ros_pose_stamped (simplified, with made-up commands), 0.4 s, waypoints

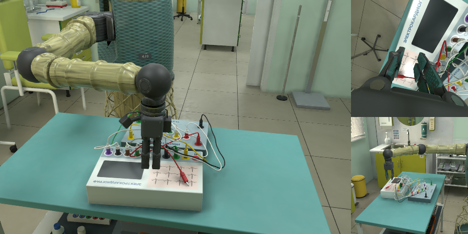R 906 -105 147, -1 -5 -100, -98 22 -1, 34. Camera 1601 -225 664, -85 23 -48, 25 97 2
pose: {position: {x: 0.9059, y: -0.1054, z: 0.1474}, orientation: {x: 0.626, y: -0.779, z: 0.018, w: 0.018}}
gripper: {position: 0.0343}

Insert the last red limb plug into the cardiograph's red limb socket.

pose: {position: {x: 0.9077, y: -0.0996, z: 0.1473}, orientation: {x: 0.531, y: -0.847, z: 0.000, w: -0.001}}
